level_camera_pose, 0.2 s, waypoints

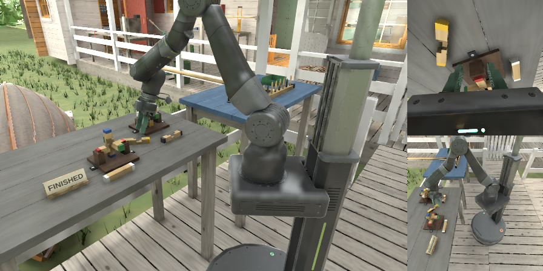R -263 461 1010, -29 93 -23, 51 -5 -86, 44. Base. Camera 1404, 0 44 90, 100 0 0
R434615502471593477551495414044 B500500500

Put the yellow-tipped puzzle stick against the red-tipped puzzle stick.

R440620513451585480533497406044
